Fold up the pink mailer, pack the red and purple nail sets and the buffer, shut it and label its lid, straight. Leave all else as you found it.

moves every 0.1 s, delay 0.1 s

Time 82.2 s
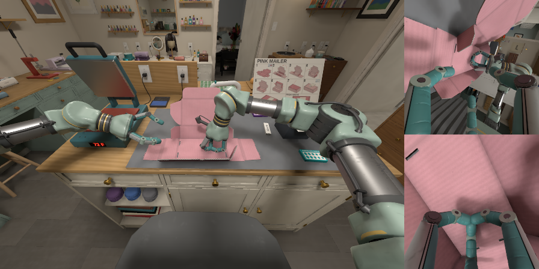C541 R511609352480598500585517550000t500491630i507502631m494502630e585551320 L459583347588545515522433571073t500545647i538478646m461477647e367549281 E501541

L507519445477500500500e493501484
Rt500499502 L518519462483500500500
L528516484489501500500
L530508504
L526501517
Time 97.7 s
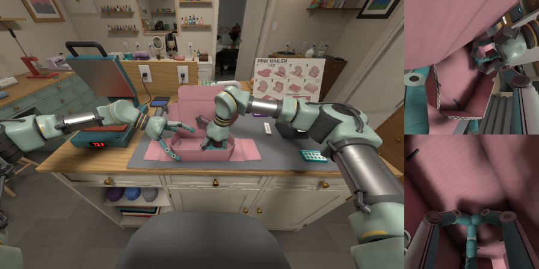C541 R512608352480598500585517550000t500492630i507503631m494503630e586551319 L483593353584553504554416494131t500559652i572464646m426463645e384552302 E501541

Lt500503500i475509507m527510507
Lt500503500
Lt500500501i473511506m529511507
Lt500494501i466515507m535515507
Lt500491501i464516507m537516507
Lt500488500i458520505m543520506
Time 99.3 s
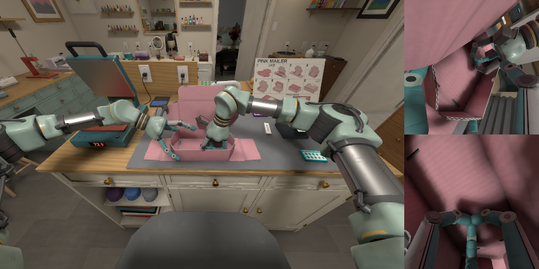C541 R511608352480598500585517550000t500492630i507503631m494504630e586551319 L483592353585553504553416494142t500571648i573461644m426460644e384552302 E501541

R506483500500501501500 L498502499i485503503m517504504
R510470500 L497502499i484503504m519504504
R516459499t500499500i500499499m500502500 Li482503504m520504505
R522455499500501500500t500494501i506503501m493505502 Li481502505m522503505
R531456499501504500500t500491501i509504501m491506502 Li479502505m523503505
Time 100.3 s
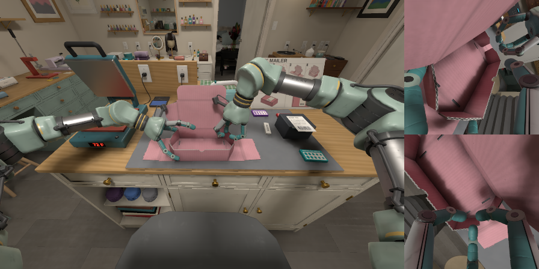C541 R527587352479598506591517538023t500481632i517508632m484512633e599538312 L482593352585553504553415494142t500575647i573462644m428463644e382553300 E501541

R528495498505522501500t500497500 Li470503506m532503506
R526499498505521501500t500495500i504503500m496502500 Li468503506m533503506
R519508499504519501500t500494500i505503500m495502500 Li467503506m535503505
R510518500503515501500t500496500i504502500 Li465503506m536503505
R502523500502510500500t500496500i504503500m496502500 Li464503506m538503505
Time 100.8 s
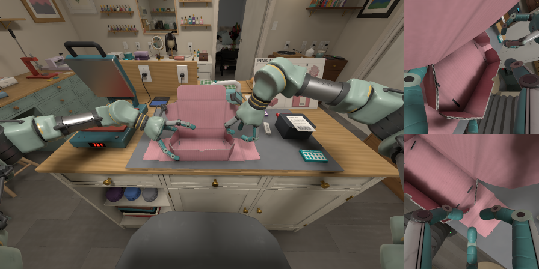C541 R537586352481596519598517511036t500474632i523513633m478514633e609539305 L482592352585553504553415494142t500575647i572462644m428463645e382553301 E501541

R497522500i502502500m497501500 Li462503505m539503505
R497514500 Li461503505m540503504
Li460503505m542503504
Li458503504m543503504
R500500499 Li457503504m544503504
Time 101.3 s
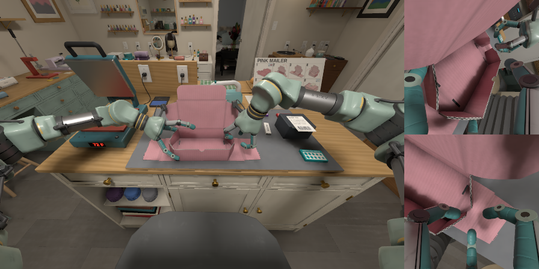C541 R538594352483596522599517503044t500470632i526515633m474515633e609543306 L482592352585553504553415494141t500575647i572462645m428463645e382552300 E501541

Li456503504m546503503
Li454503504m547503503
Li453503503m548503502
Li452503503m550503502
R501499498 Li451503503m551503502
Li449503502m552503501
Li448503502m553503502
Li447504501m554503501
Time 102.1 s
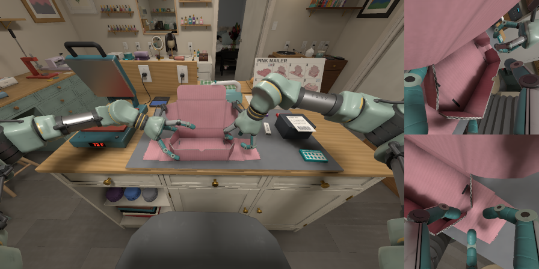C541 R538594352483596522599517503044t500470632i526515633m474515633e609544306 L482592352585553504553415494141t500575647i571462645m429463645e382552301 E501541

Li446504501m555503501
Li445503501m556502501
Li445503501m557502501
R498503501 Li444503501
R496509502499499500500 Lm557501500
R489513503498499500500 Li443502500m558501500
R480514503497499500500 Lm558500500
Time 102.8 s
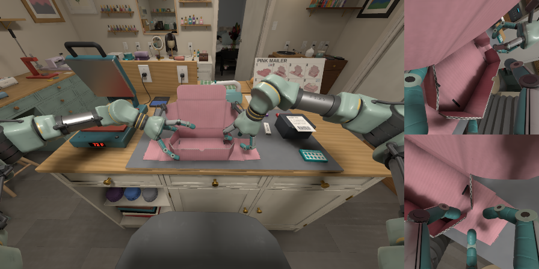C541 R537596353483596521599517503044t500470632i526515633m474515633e609544306 L482592353585553504553415494140t500575647i571462645m429463645e382552301 E501541

R474510503496499500500 Li443501500
R471505501495500500500 Lm559499500
R474501500495500500500 Lm559499499
R477500499 Li443501500m560498499
R481500499i500496500m502495499 Lm560498499
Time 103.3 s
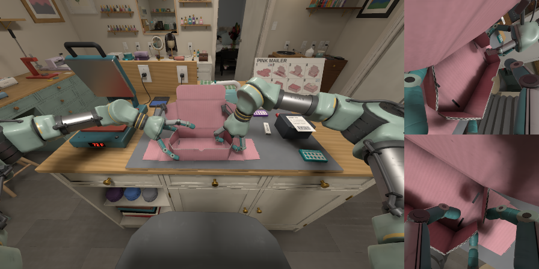C541 R528599354483597515599517502049t500470632i526520633m473522633e601546312 L481592353585553504553416494141t500575647i570461645m428462644e382552301 E501541

R485500498499499501500t500498500i501495500m499492500
R493499498t500499500i499493499m501492499 Li442502500m561498499
R500498498500499501500t500505498i492490496m507488496
R510496499501499501500t500511496i486486492m514484492e508505496
R519494499502500500500t500516492i478482484m522480484
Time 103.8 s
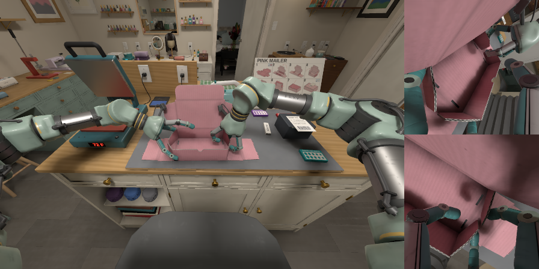C541 R526599354483597514598517502047t500472631i526519633m474521633e598546313 L481592353585553504553416494142t500575647i570459644m428460644e382552300 E501541

R522493499503500500500t500508497i485488490m515487490
R520493499t500493504i507501504m493500503
R515494499i515507510m485506509 Li443504500
R510497499501500500500i513507508m487507508
Rm495503503
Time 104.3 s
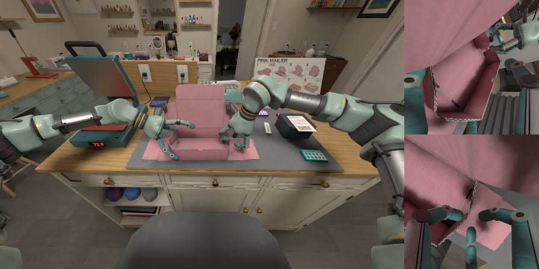C541 R533597354483597517598517503035t500474632i522512632m478512631e604546310 L482591353585553504553416494142t500575647i570459644m428460644e382552301 E501541

hold
hold
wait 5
L501499499500500500500i443504501
hold
hold
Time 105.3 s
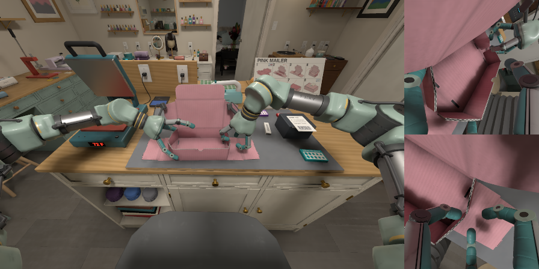C541 R534597353483597517598517503040t500472632i525514632m475514633e605546309 L481591353585553504553416494142t500575647i570459644m428460644e382552300 E501541

R501499499 Li443505501
L501501499i444505501
L501499499
hold
Li444506501
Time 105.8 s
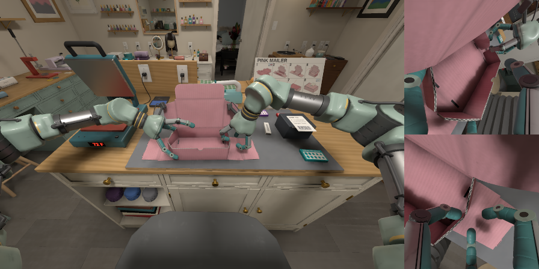C541 R534597353483597517598517503040t500472632i525514632m475514633e605546309 L481591353585553504553416494142t500575647i570458644m428459644e382551300 E501541

hold
hold
R496501500t500499500m499501499 Lt500504500i447504504m558498502
R490502500499500500500t500497500i502501500 Li448504504m557497502
R483504500m498502500 Li448504504
R478504500498500500500i502501500 Li448505504
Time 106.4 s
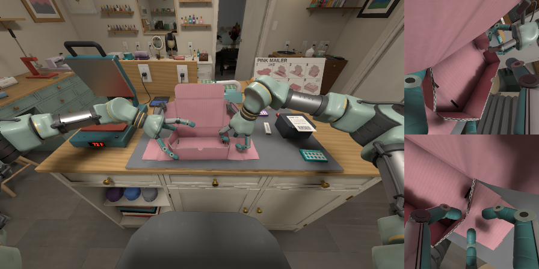C541 R533597354483597517598517503042t500471632i525514632m475514632e604546309 L481590353585553504553415494142t500578647i571457644m429457644e382551300 E501541

R474503500498500500500 Li449505504m556499502
R473502501497500500500t500499500i501501500m499501500
R473501500 Li449506505m556500502
R472501500498499501500t500499500i501498500
R470501499498499501500i500496500m499492499 Li449509505m556503503
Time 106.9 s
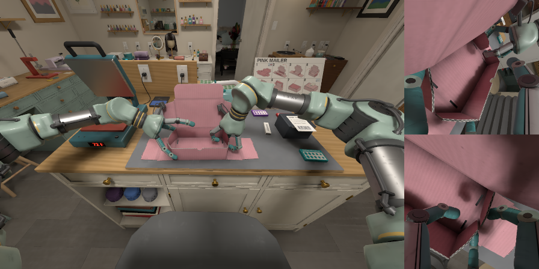C541 R524599354483598514599517502051t500469632i527521633m473523633e596546314 L481590353584553504554416495142t500579647i571455644m428454644e382551300 E501541

R469501498498499501500t500499501m499488500 Li448510506m557504503
R470501498498499501500i499490500m499486499 L506501498i447511506
R473501497i499485500m500484499 Li446513506m556510504
R479501497498498501500i499480500m500484498 Li447515507m556512505
R482501496i498477499m500481497 Li447518507m555514506
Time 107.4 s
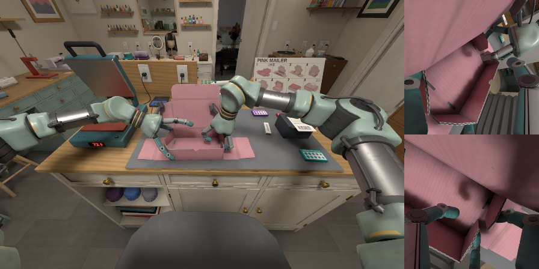C541 R517599355483598512599517501060t500468633i528533633m473527634e589546317 L479590353583555505555417495142t500579647i572448642m428449642e381550299 E501541

Ri498475499m500479497 Li448520507m555515506
R487501496i500477500m499483499 Li448521508m555516507
R493500496t500501500i497481499m502485498 Li449522508m554517507
R501500497500498502500t500505499i492482497m507483497 Li450523508m553518507
R514499497502499502500t500511496i485480492m514479492 Li450524508m553519507
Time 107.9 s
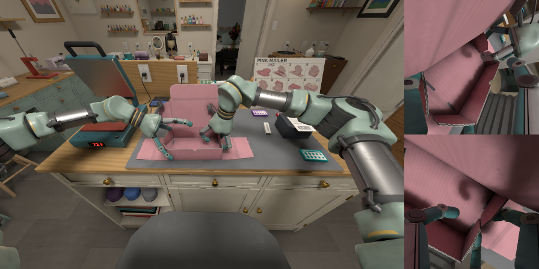C541 R515599355484598511599516501057t500468633i527528634m473528634e588546318 L478590353583556505556417495142t500579647i572449642m427449642e381550299 E501541

R527497497503499501500t500511495i483479490m516479490 Li451524508m552519507
R537493497504499501500t500513493i478478484m522478484 Li451523508m551519507
R542489497504499501500t500509496i483483487m518483487 Li453523507m552516506
R538488497503500501500t500493504i509502505m491502505 Lm550516506
R530490497503500501500i517508511m483508511
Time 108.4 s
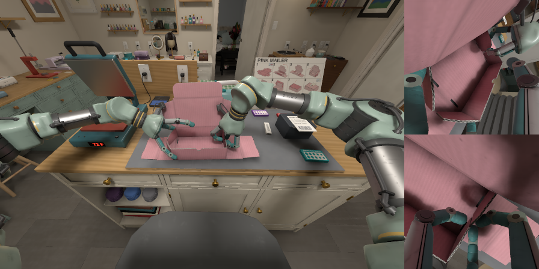C541 R526598354483597515598517503009t500484626i508507623m492506622e599546312 L481591352584554504554416494142t500579647i573462645m428458645e382551300 E501541

R519493498t500489505i515508509m484509510 Li453514506
R510496499501500500500t500495502m493503503 Li453512506
Rt500498501 Li452510505
Rt500501500 Li452508505m550508503
Rt500503499 Li451507505
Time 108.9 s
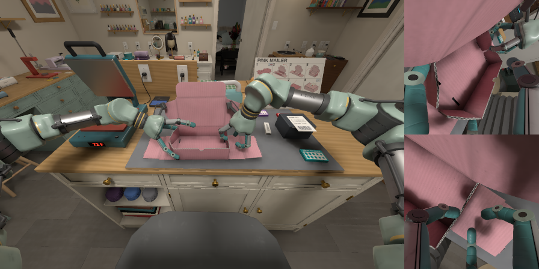C541 R534596354482597517598518504042t500468635i524513633m476513633e605545309 L482591352585553504553416494142t500579647i573468645m429462646e382551300 E501541

Rt500505498 Li451505505
R506498499499500501500t500502498i497498499m503498499 Li450504505m550507503
R514498499497500504500t500502498i495497497m506497497 Li450503505
R529497499493500508500t500504497i494497497m506497497 Li449502504m551507503
R545496499489501513500i495497498m505497498 Li448501504m551506503
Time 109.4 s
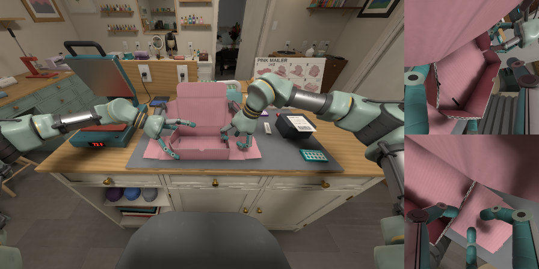C541 R536596354480597515598520504039t500465635i521512631m480511631e606545308 L482591352585553504553415494142t500579647i573468646m429462646e382552300 E501541

R557498499487501517500t500510495m503498498 Li448500504
R559502498488500521500t500508497i497498499m502499499 Li449501504m552504503
R553510498492500523500t500503498i499500499 Li448501503
R544519498496500523500t500500501i503502501m497502501 Li447501503
R529524499499500519500t500497502i507504503m493504503 Li446500503m553503503
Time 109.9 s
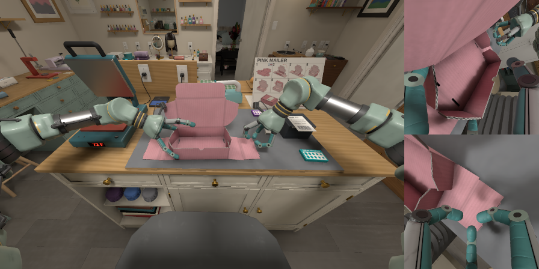C541 R555597353456590501590544499026t500475630i516509629m484509629e620552296 L481591352585553504553416494142t500579647i572462646m429462646e382551300 E501541

R510525499500500514500i508505503m492505503 Li446500502m553503502
R493518499500500508500 Lm554502502
R482508499500500505500 Li446501502
R479495499500500505500t500498501i502501501m498501501 L499503498i445501502m554502502
R482484499500500507500t500499500 L500508498m555501502
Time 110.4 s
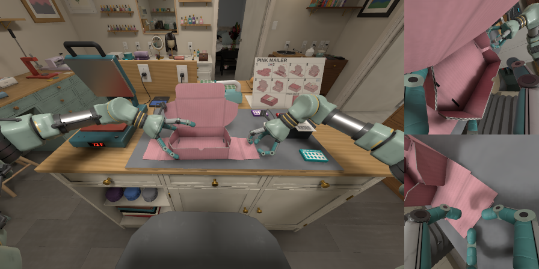C541 R557605353442581501581558499040t500472632i524514632m476514632e625561290 L481590352585553504553416493142t500579647i571460645m428461646e382551300 E501541

R484475498500500510500t500497500i503501500m497501500 L501511497
R483467498501500512500 L501511497
R479462497503500513500t500497500i503502500m497502500 L500510498t500498500i479503505m521501505
R474460497505500514500i502501501m498501501 L500509498t500488503i476510506m524508506
R470461496506499515500 L500509498t500476504i463519506m537517506
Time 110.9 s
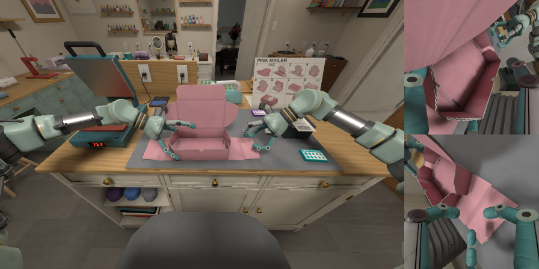C541 R549593353431572502572569500047t500468633i527516632m473516632e625562291 L482592353584554503554416493142t500577647i573461645m427463646e382552301 E501541

R466463496507499516500 Lt500469503i452523504m548521504
R462468495507499517500 L502505498t500479502i454518505m546517504
R459473495507499517500 L503503498t500493500i459511505m541511504
R457480495506499516500 Lt500506500i466505505m535504505
R456488496504498514500 Lt500528495i495489500m506488500
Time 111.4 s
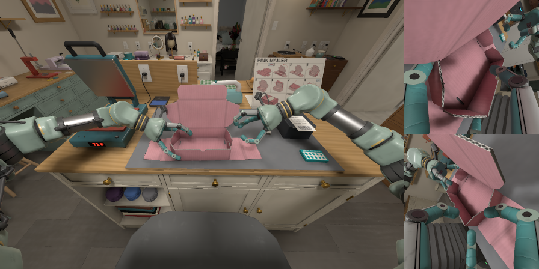C541 R534580352417555507555583508049t500468633i528516633m472516633e624565292 L481594353584554504554416493118t500548651i572474646m427475646e382553301 E501541

R460495497503499512500 Li494488500m507487500
R465499498502499509500 Lt500519496i492487500m509486500
R475500499501499506500 Li490490501m510489500
R485500499 Li488492502m512491501
R493499500500500502500 Li486492503m514491502
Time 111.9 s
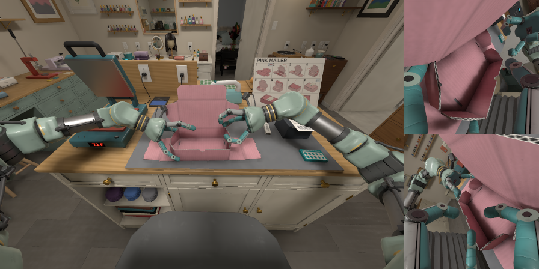C541 R520578351410542507543589512049t500468633i528516633m472516633e618572296 L482594352585553504553416493142t500576647i574464644m427465644e382553301 E501541

Li485495503m514493502
R499499499 Li483495504m515493503
L498503499i481495504m517493503
R501499499500500499500i499500500m501500500 Lt500499500i486497504m514496503
R508500499500500496500t500503500i496498499m504498499 Lt500497502i485503505m515502505
R517501500500501492500i497499499m503499499 Lt500491503i478508506m522507506
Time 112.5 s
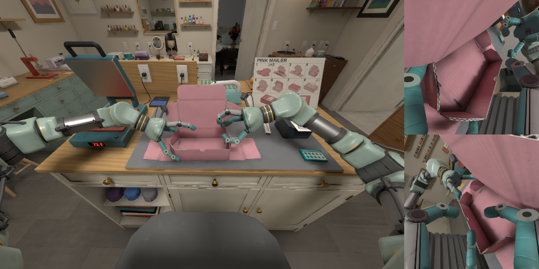C541 R519578351409541507542590512049t500468633i528516633m472516633e617572297 L482594352585553504553415493142t500576647i573461644m427463644e382553301 E501541

R532503500500501486500t500505499i494497497m506497497 Lt500484503i469513506m531512506
R544504500500502480500t500501500i498499500m502499500 Lt500481502i463515506m537514505
R554505500500502477500t500502500 Lt500486501i463513505m538512504
R556506499500502475500t500504500i499499500m501499500 Lt500494500i465510505m536509504
R552508500499502475500t500508498i494496497m506496497 Lt500502500i469506505m532505505
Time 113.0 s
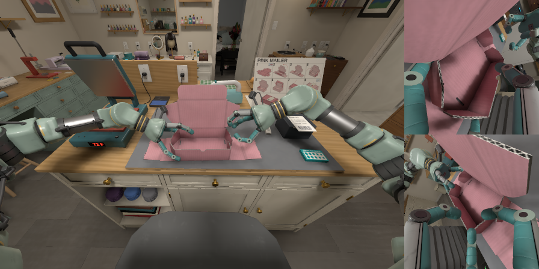C541 R532580351419558509559580511040t500471632i524514632m476514632e623564293 L482595352584553504553416494125t500556650i572470645m428471645e382554300 E501541

R546510501497502475500t500501499i498498499m502498499 Lt500521496i492494501m507492501
R538513502496502475500t500504498i492495497m508496497 Li491493502m508491502
R533515503495502475500t500499501i500500501m500500501 Li489493502m509491502
R528518503494502475500t500504499i495498498m505497498 Li487495503m511493502
R525520503493502475500t500499501i501501502m499501502 Lt500501500i485495503m514494503
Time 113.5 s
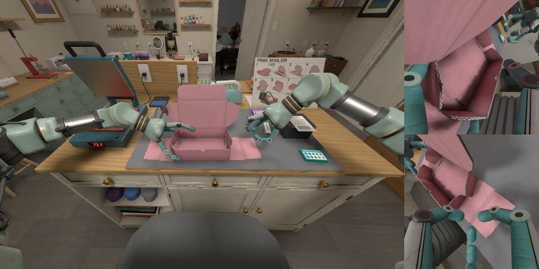C541 R551586352444582508583556507026t500477631i518510630m482510630e624553292 L482594352585553504553416494141t500574647i574465644m427467645e382554301 E501541

R522524504493502475500t500502500i497498500m503498500 Li483495504m515493503
R520527503494501477500t500499502i503501503m497502503 Li483497504m517493503
R516528502496501482500 Li481497504m519493503
R511526500498500488500t500499501 L498502499500500500500i479497504m519495503
R506518500499500493500 Li478498505m520495504
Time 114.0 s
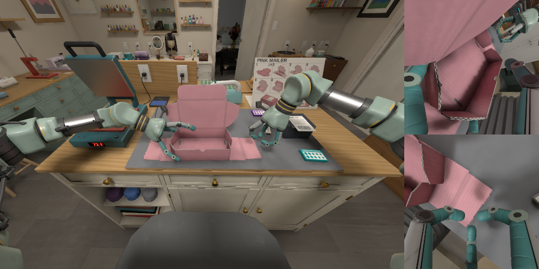C541 R561597354473596501596527501027t500478632i519510632m482511632e619547297 L482594352585553504553415494142t500575647i573463644m427464644e382554301 E501541

Li476498505m522495504
Li474498505m523495504
Li473498505m525495504
Li471498505m526495504
Li470498505m528495504
Li468498505m529495504
Li466498505m531495504
R497498499 Li465498505m532495504
Li463498505m534495504
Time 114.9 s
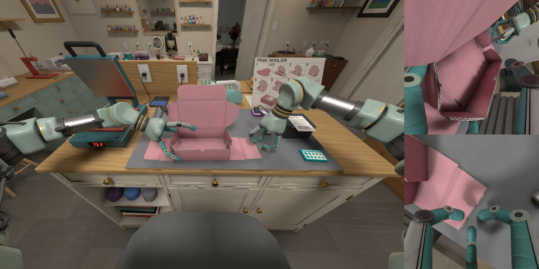C541 R563602354479598500598521501029t500477633i520511633m480511633e618548298 L482594352585552504553415494142t500575647i572462644m427464644e382554301 E501541

Li462499505m535495504
Li460499505m537495504
Li459499504m538496504
Li457499504m540496504
Li456500504m541496504
R499502499500500499500 Li454500504m543496504
R498507499500500498500 Li453500504m544496504
R498513499500500497500 Li452500503m546496503
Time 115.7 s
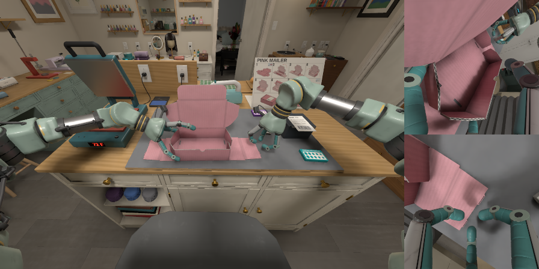C541 R562602354479598500598521501029t500477633i520511633m480511633e618548298 L482594352585552504553415493142t500575647i572461644m428463644e382554301 E501541

R498517499500500497500 Li450501503m547496503
R496516499 Li449501503m549496503
R494512499 Li448501502m550496502
R492506499 Li446502502m552496502
R491502499 Li445502502m553497502
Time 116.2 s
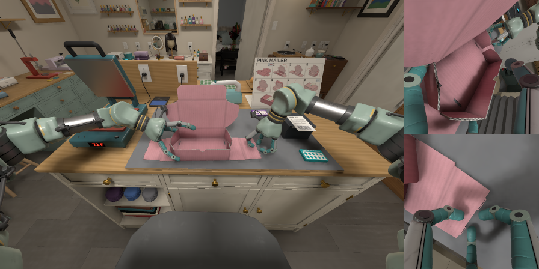C541 R561608354482598500598518501029t500477633i520511633m480511633e617550300 L482594352585552504552415494142t500575647i572461644m428463644e382554301 E501541

R492501499 Li444502501m555497501
R494501499 Li443502501m556497501
R495499499500500503500m499499500 Li442502501m557497500
R496496499500500508500 Lm559497500
R496493499500500515500i502498501 Lm560497499
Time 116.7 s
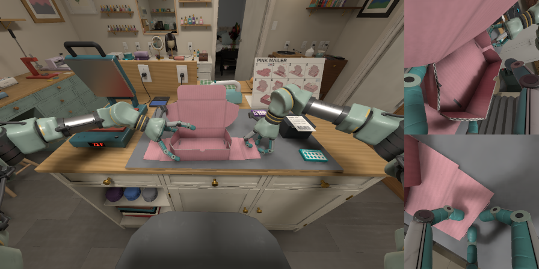C541 R560608354482598500598518500030t500477633i519513632m481513632e616551301 L482594353585552504553415493142t500575647i572461644m428463644e382554301 E501541

R496489499500500520500m498497500 Li442502500m561497499
R495486499500499523500t500498500i504498500m497498500
R494485499500499525500i505497500m496497500 Li441502500
R490484499500500526500t500495500i508498500m493498501 Li441502500
R487482499500500526500i508498500m493498501 Li441502500
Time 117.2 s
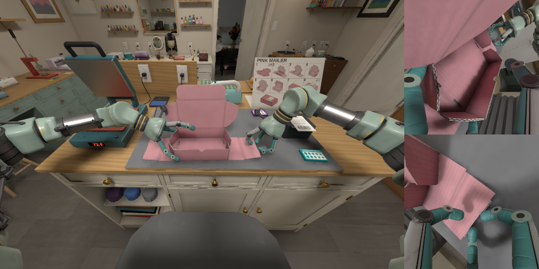C541 R558604354458591500591542501033t500476633i520515633m480514632e621556295 L482594353585553504553416493142t500575647i571460644m428463644e382553301 E501541

R481478499500500524500t500494500i511499500m489499501 Li441502500
R475473498501499520500i512498501m488499502 Li441502500
R469468497502499517500t500496501i513499503m486499503
R465465495504499516500i511500504m486499504 Li441502500
R465463495505500516500t500499500i503502502m495500502
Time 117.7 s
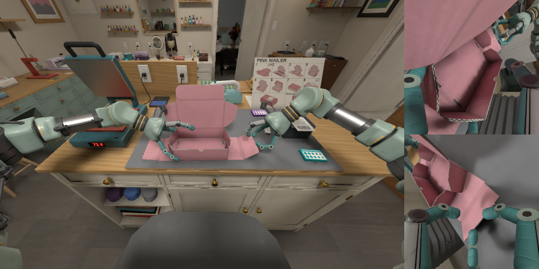C541 R552595354433574500574567502047t500469633i530513631m473515632e624561292 L481594353584553504554416493142t500575647i571459644m427462644e381553301 E501541

R466463494506499517500i496502500m503501500
R463467494507499517500i494502500m506501500
R458473494507499517500 Li441501500
R455480495506499517500
R455487496504498515500
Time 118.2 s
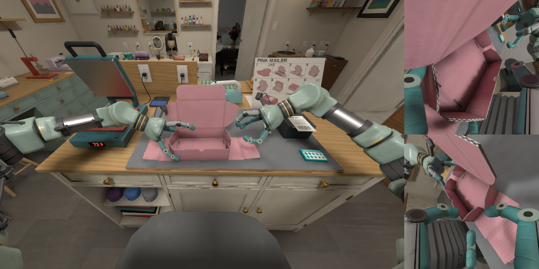C541 R537581352418557505557582509050t500468633i529516633m471516633e623565293 L482594353585553504553416493142t500575647i571460644m427462644e382553301 E501541

R459494497502498512500
R466498498501499509500
R475501498501500506500
hold
hold
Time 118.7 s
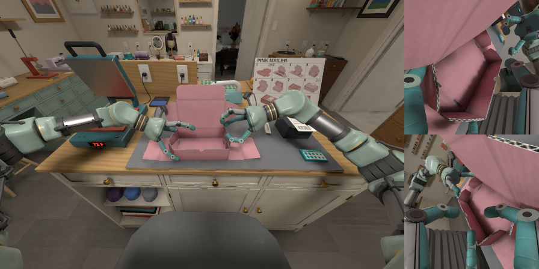C541 R521578351410543505543589513049t500468633i529516633m472516633e618572297 L482594353585553504553416493142t500575647i571460644m427463644e382553301 E501541

R498499499500500501500
hold
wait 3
R501499500 Li440500499
R501500500
hold
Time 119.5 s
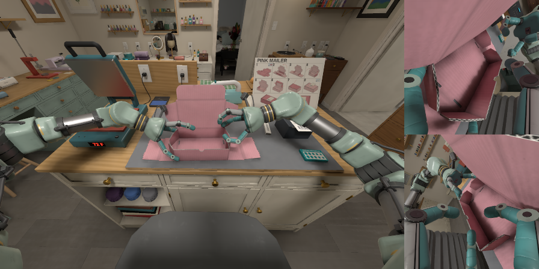C541 R519578351409541506542590513049t500468633i529516633m472516633e617573297 L482594353585553504553416493142t500575647i571460644m427463644e382553301 E501541

hold
hold
R507501499501500495500t500501499i498499499m501499499
R514503499501501490500t500502500i495497498m505497498
R523506499503502484500t500501500i497499499m503498499
R527509499503503481500t500503500i495497498m505497498
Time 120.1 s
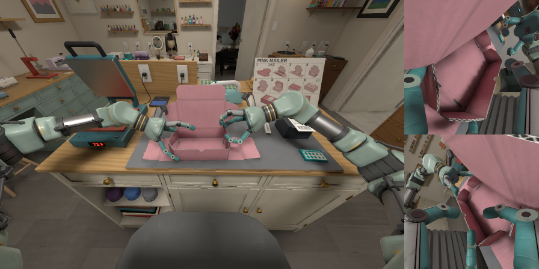C541 R522579351412547507547587514044t500469633i526515632m474515632e618571297 L482594353585553504553416493142t500575647i571460644m427463644e382553301 E501541

R528515500504504478500t500510495i487493493m513493493
R526521502504504477500t500502500i497498501m503499501
R520529505504504478500t500501501i502501502m498501502 Li440499499
R513534507504504480500t500502501i500500502m500500502
R503534506503503484500t500502501i501501502m499500502
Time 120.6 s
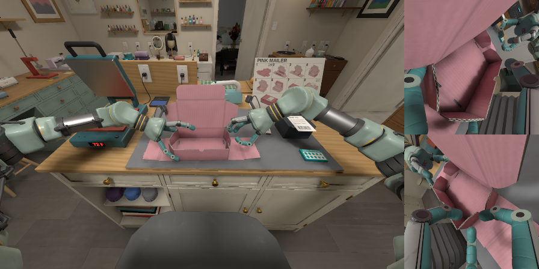C541 R533588352430570514571569514034t500474632i521512632m479512632e622562295 L482594353585553504553416493142t500575647i571460644m427462644e382553301 E501541

R493529505503502487500t500502499i496498499m504498499
R486519503t500500501i501501501m499501501
R481510501
R481503500i502501501m498501501
R481500499
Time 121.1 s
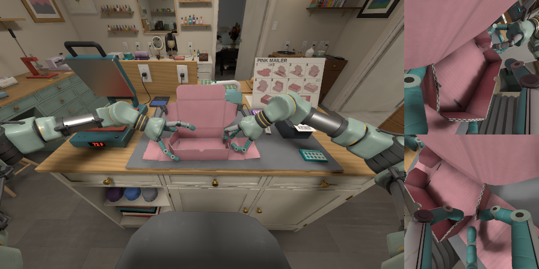C541 R530598355441579517580558514032t500476633i520513632m480512632e618562299 L482594353585553504553416493142t500575647i571460644m427462644e382553301 E501541

R481500498500500500500e489498510
R481501498i501496502
R484501497
R489501497i502493504
R498500498500499499500i503492504
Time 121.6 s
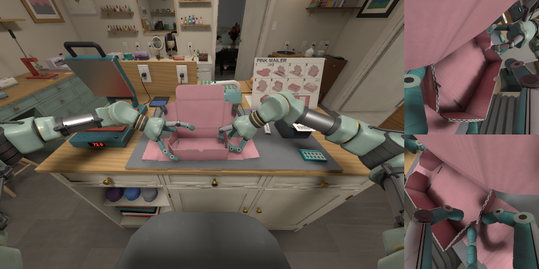C541 R525598355441579519581557513034t500476633i518519630m479513632e615561302 L481594353584554505554416493142t500575647i571459644m427462644e381553301 E501541

R507500498500499497500i503491504
R520499499499500494500i504490504
R533497499498501491500i504493501
R543496500495502488500i501497500 Li440500499
R547495500492502486500t500501500i498501499m501499500
